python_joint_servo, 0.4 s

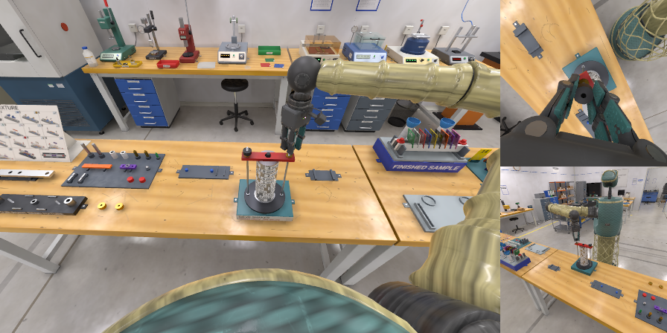R joints 119 64 68 123 -77 -87 -149, 595 -293 345, -1 0 -100, -43 90 1, 26. Torso joints 711. Base. Head -15 46. Camera 128 -22 781, 67 -18 -72, -26 -97 0
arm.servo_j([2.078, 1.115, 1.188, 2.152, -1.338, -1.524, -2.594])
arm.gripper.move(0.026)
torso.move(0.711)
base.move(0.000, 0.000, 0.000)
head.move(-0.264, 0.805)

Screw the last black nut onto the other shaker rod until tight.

arm.servo_j([2.063, 1.117, 1.172, 2.159, -1.361, -1.502, -2.591])
arm.gripper.move(0.015)
